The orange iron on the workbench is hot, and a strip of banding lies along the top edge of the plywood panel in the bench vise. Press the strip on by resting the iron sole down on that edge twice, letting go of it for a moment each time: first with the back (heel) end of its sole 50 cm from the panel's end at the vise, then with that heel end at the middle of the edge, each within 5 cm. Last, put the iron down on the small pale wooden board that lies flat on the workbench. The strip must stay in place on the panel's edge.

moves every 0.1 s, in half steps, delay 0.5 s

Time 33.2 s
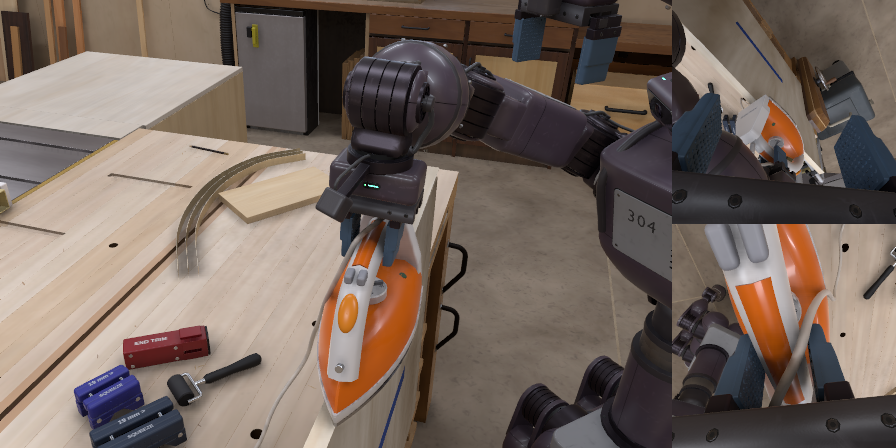C530 R511598399496600499405496531037e550576474 L568551434499600500546501411094e633535384

R500488500498500501490
hold
hold
R501486502
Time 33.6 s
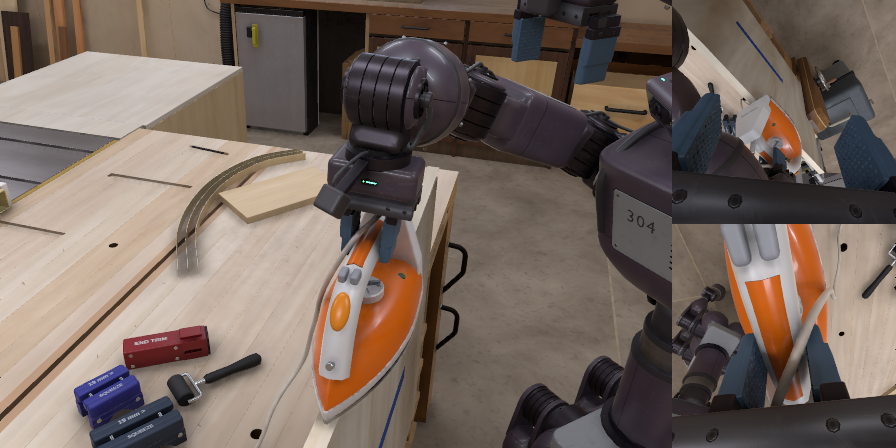C530 R511596399496600499405496531033e551575473 L568551434499600500546501411094e633535384

hold
hold
hold
hold
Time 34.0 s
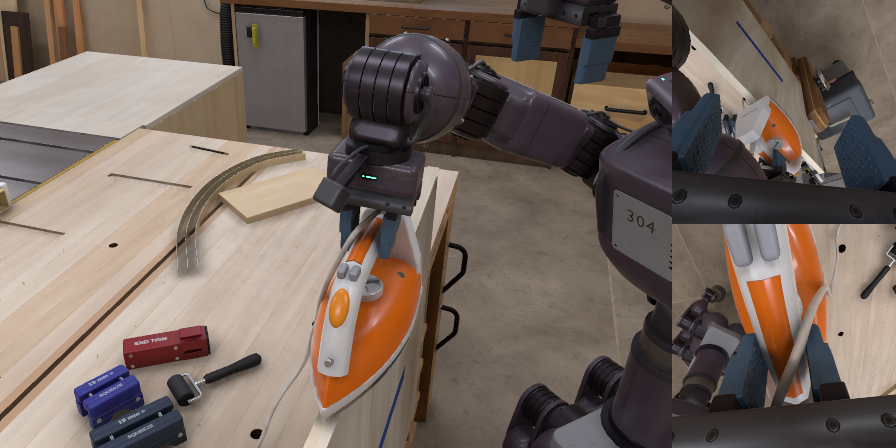C530 R510595399495600499405496531033e551575473 L568551434499600500546501411094e633535385

hold
hold
R504494502
R505494503
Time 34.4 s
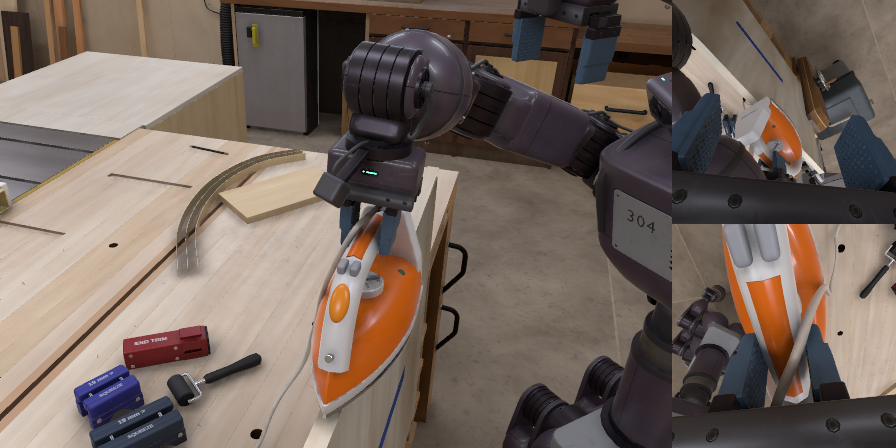C530 R511594399495600499405496531033e552574472 L568551434499600500546501411094e633535384

hold
hold
hold
hold
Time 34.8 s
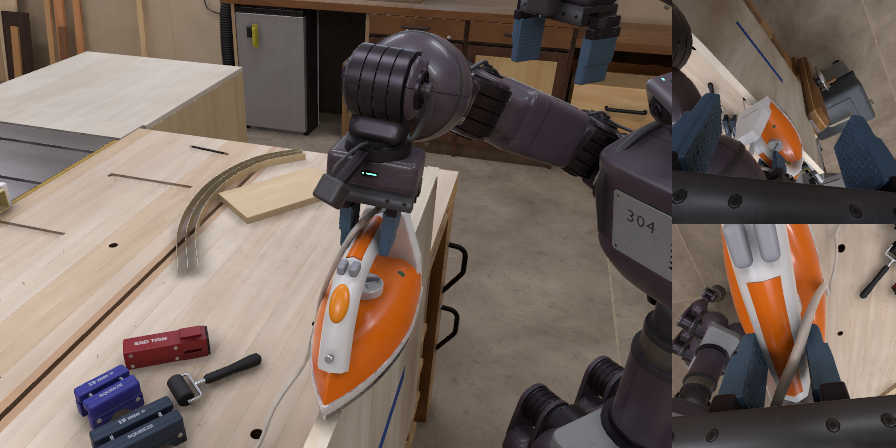C530 R510594399495600499405496531033e552574473 L568551434499600500546501411094e633535384

R500496497
R499500496
R501502492
R501510492497500500510
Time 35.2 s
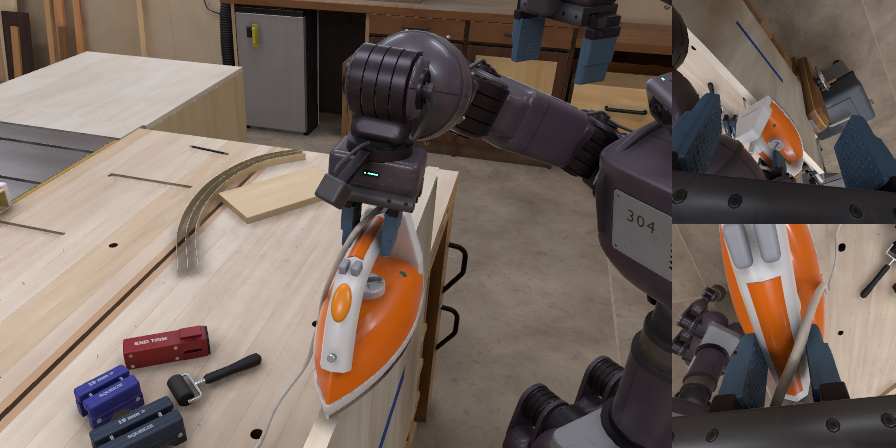C530 R511594399495600499405496531033e551574473 L567551434499600500546501411094e633535384

R502508493497500500503
R499504498
R502508499
R502514499
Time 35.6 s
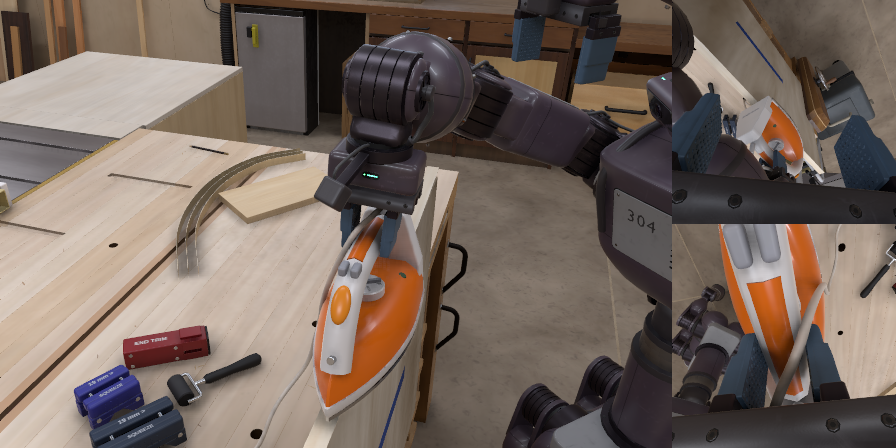C530 R511595398495600500405495531033e553575471 L568551434499600500546501411094e633535384

R502514499
R502512499
hold
hold
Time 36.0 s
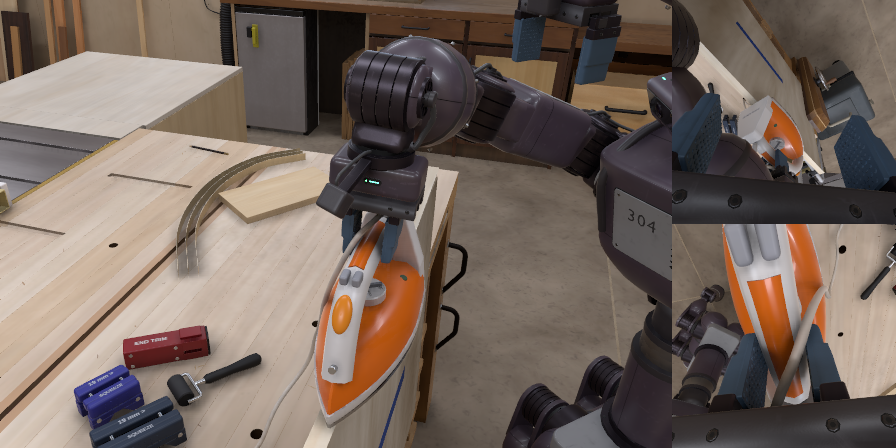C530 R511596398495600499405495531042e552576471 L568551434499600500546501411094e633535384

R499506498500500500490
R499506498500500500490
R502504499500498500490
R502504499500498500490
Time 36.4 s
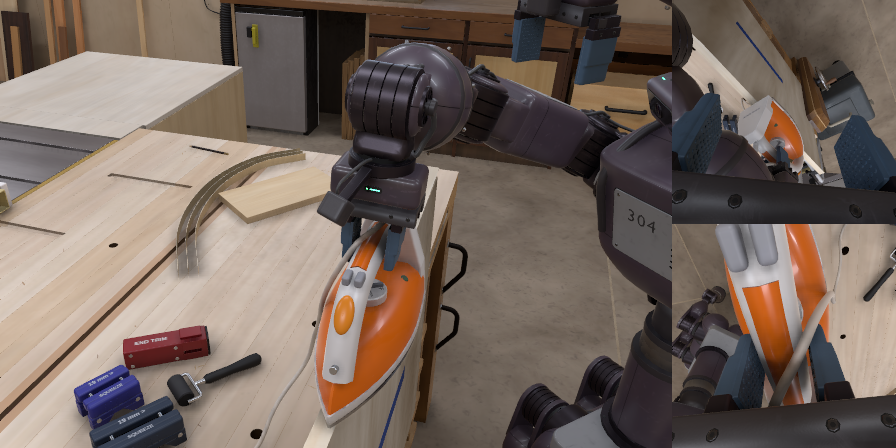C530 R511598398495600499405496531037e551576473 L568551434499600500546501411094e633535384

R500504500500498500490
R500504500500500500490
hold
hold
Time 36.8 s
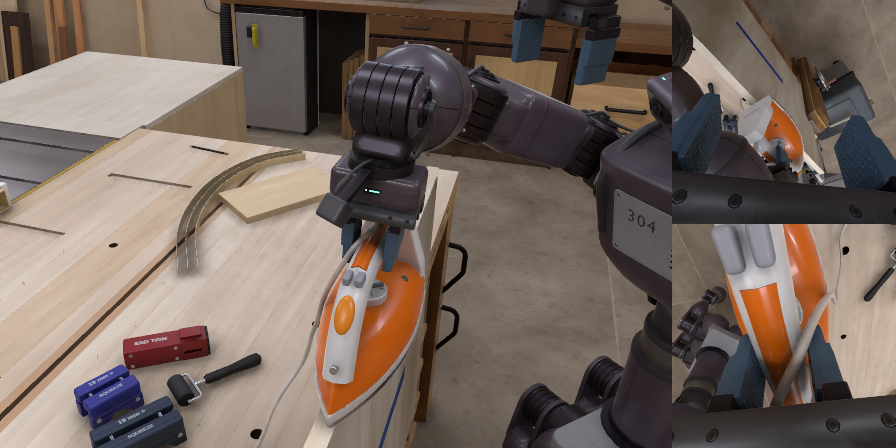C530 R511598398495600499405496531035e551577472 L568551434499600500546501411094e633535384

R500500500500498500500
R500496500
R500486500
R500476500
R501460507498500501490
R501444520498500501490
R497436547498500501490
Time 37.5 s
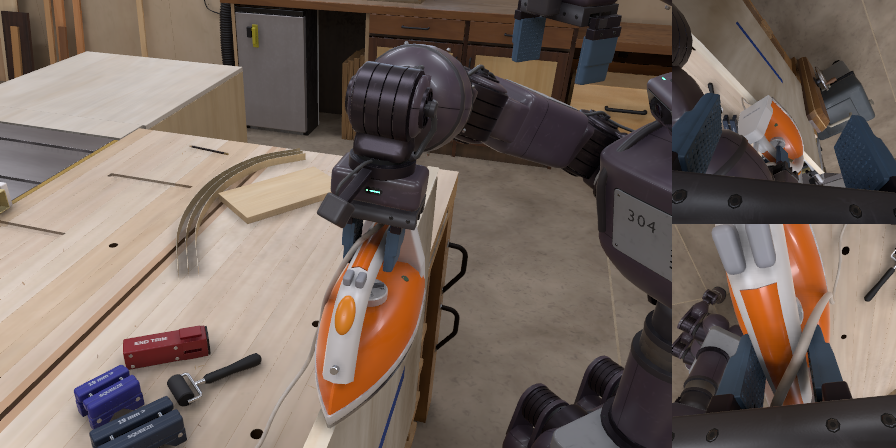C530 R511598398495600499405496531035e551576472 L568551434499600500546501411094e633535384

R495436569500500500500
R487448591
R488462601e461466613
R487474610500502500500e466466619
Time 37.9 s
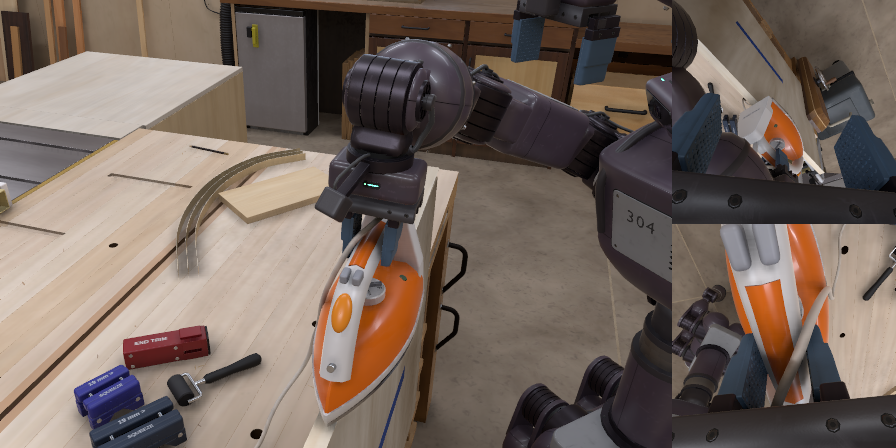C530 R511594398495600499405496531033e553574472 L567551433500600500546501411094e633535384

R488476611500504500500e479466616
R488482611500506500500e485476614
R487486610500508500500e490486610
R487492610499510498500
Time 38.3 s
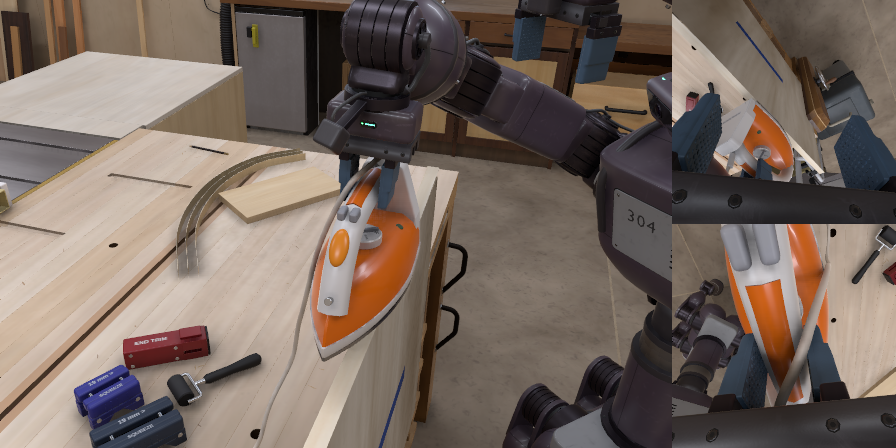C530 R510583411495600499405496531033e548569484 L568551434499600500546501411094e633535384

R486494608499510498500
R487498610500510500500
R486498608500510500500
R488498608500512500500
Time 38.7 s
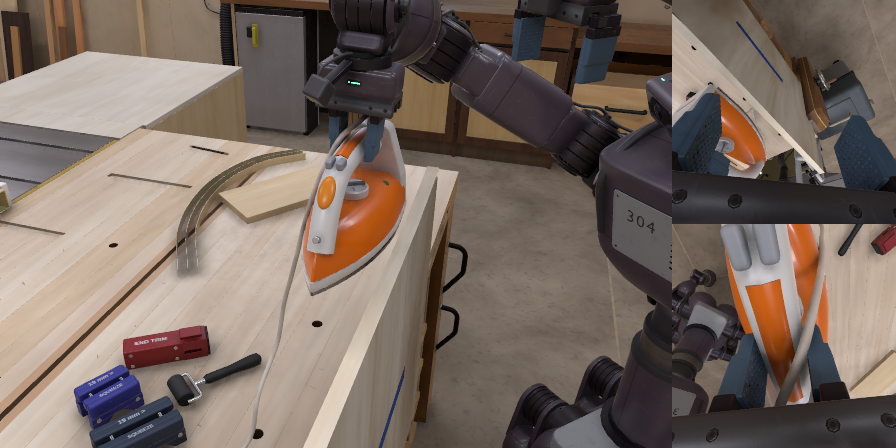C530 R506579437495600499406496534033e541562515 L568551434499600500546501411094e633535384

R488500608500512500500
R487504607498512501500
R484506606498512501500e522514586
R484508606500512500500e525514580
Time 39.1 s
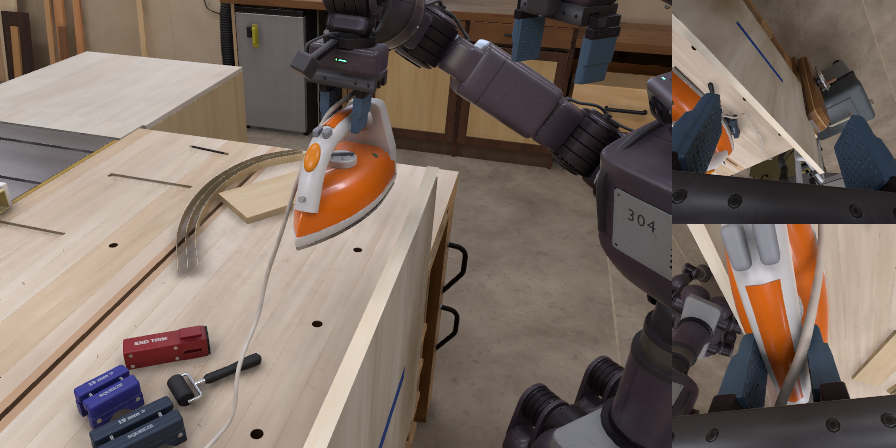C530 R503580460495600500409496541033e541564536 L567551434499600500546501411094e633535384

R487508607500512500500e528518578
R489510605500514500500e527524574
R486512605500514500500e528524568
R485512604499514498500e532520564
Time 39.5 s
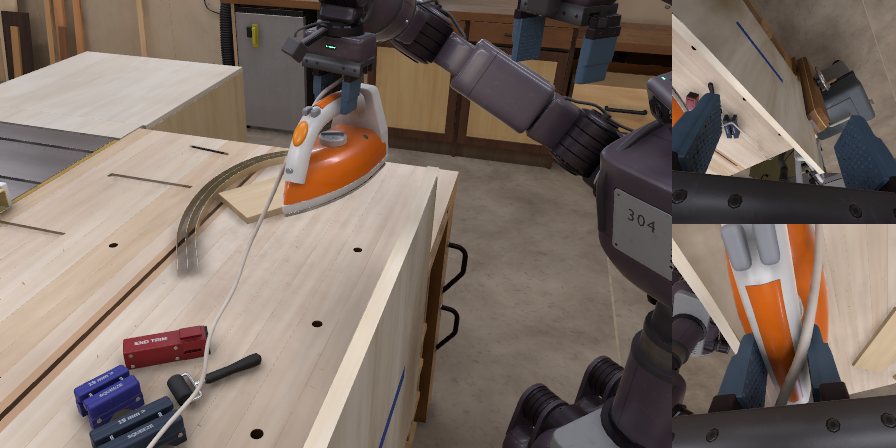C530 R500582483495600499413496548033e544568555 L568551434499600500546501411094e633535384

R489512605500514500500e534518560
R487514604500514500500
R485520604500512500500
R483522605500512500500
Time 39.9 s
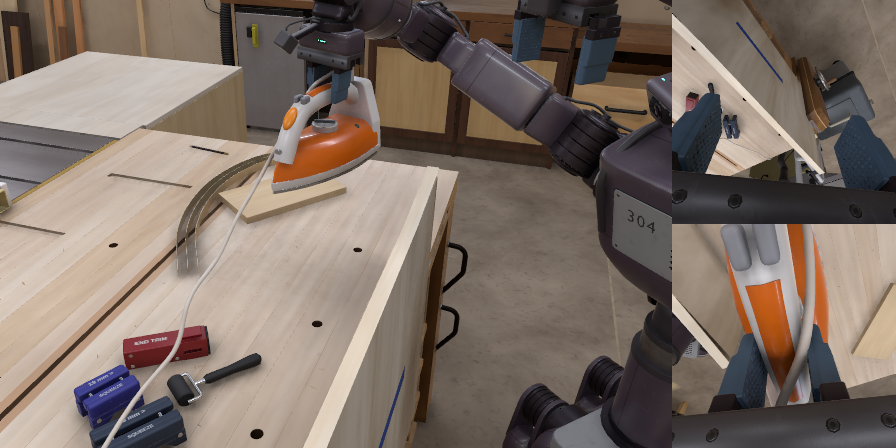C530 R497585503495600500417496555033e548571567 L567551434500600500546500411094e632536384

R485520604500514500500
R488520601500514500500
R488524601500514500500
R485530601500512500500
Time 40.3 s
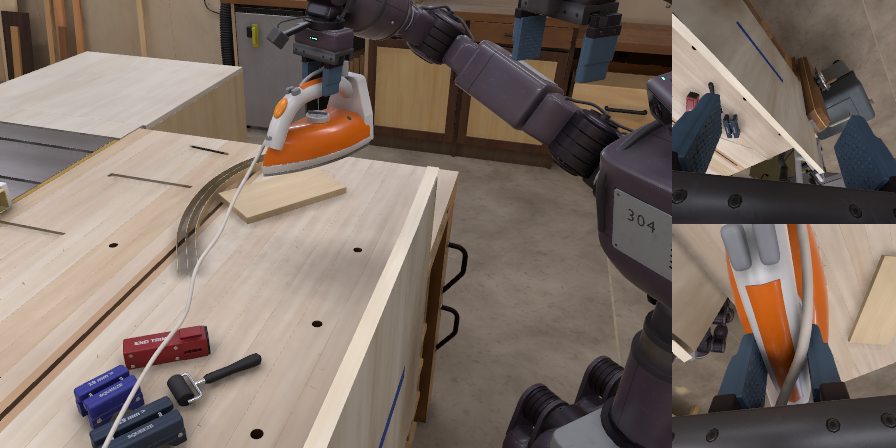C530 R494590528495600500423496564033e556577583 L568551434499600500546501411094e633535384

R484532599500512500500
R485532598500512500500
R485532598501512502500
R487538597501512502500
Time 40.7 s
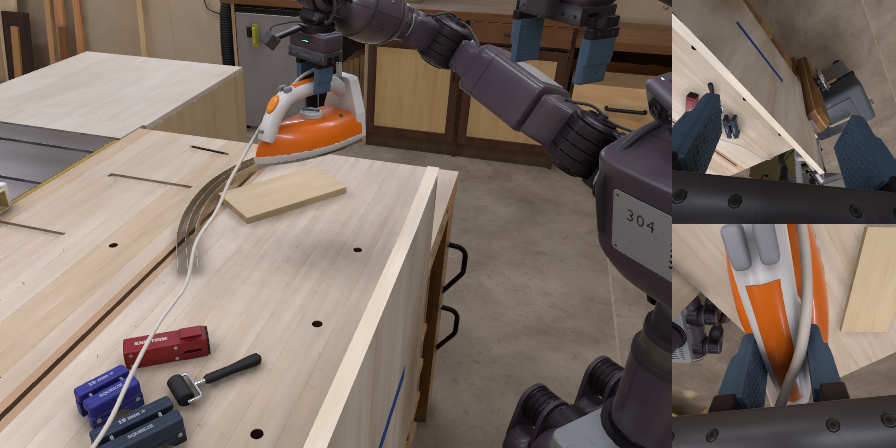C530 R490595548496600501429496570033e561581590 L567551434499600500546500411094e633535384

R484542594500512500500
R483546592500510500500
R483548589500510500500
R483554587
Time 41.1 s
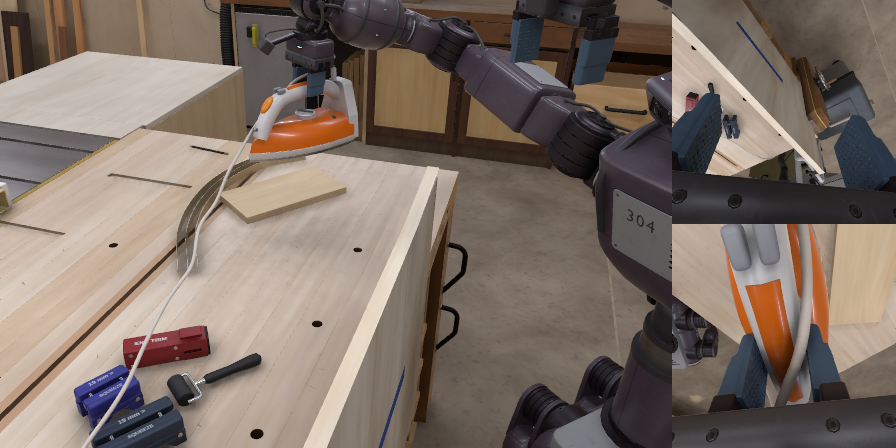C530 R486605572496600501435497576033e568585597 L567551434500600500546500411094e633535384

R482558582500506500500
R482564575
R482570569
R481576562
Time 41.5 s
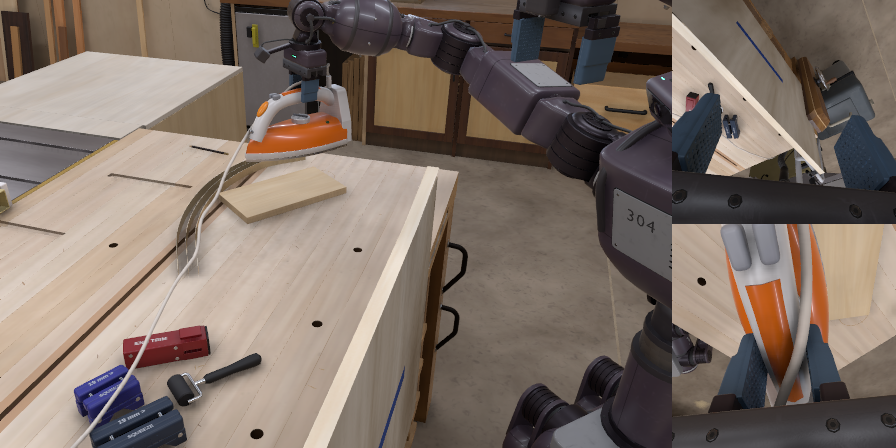C530 R482616592495600501441496580033e569587599 L567551434500600500546500411094e633535384

R484580552
R485572536e468520480
R489560522e472516482
R492538509e480510485 L503498497
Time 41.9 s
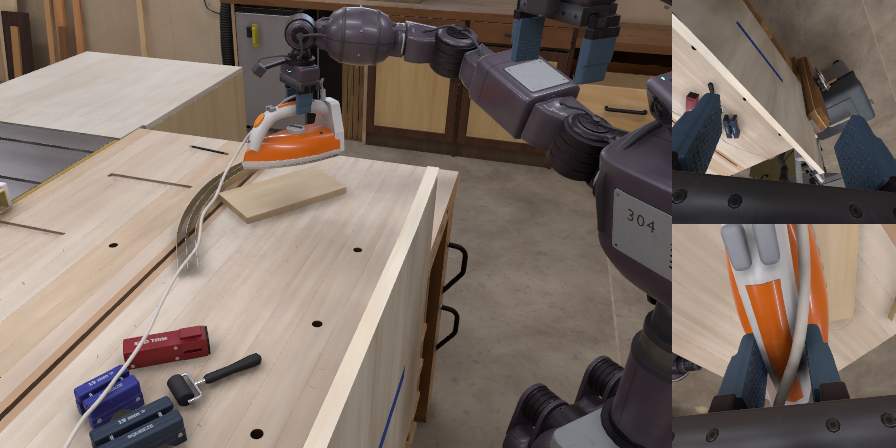C530 R478631609496600501443497582033e566589598 L567551434499600500546500411094e633535384

R497522505
R501506502
hold
hold
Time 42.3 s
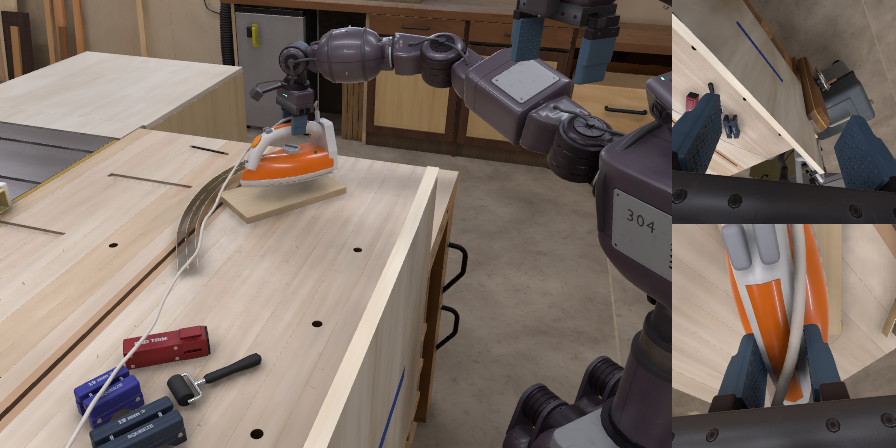C530 R475648620496600501443497582033e559594594 L567551434500600500546500411094e632536384

hold
hold
hold
R502490499
